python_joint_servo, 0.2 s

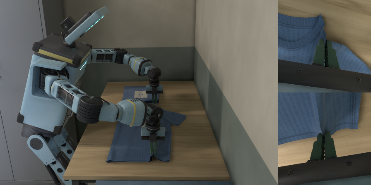R joints 99 51 -95 85 84 -76 -54, 530 -347 57, -1 0 -100, 100 -2 -1, 4. L joints 101 43 -97 84 85 -75 -49, 546 278 58, 0 -1 -100, 100 -2 0, 4. Torso joints 457. Base. Camera 529 -1630 831, -4 94 -34, 100 3 -3
right.servo_j([1.719, 0.895, -1.650, 1.487, 1.470, -1.331, -0.943])
right.gripper.move(0.004)
left.servo_j([1.756, 0.751, -1.695, 1.467, 1.476, -1.313, -0.857])
left.gripper.move(0.004)
torso.move(0.457)
base.move(0.000, 0.000, 0.000)

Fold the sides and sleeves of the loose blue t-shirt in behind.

right.servo_j([1.745, 0.956, -1.639, 1.596, 1.480, -1.379, -0.899])
right.gripper.move(0.001)
left.servo_j([1.790, 0.804, -1.695, 1.573, 1.494, -1.356, -0.811])
left.gripper.move(0.003)
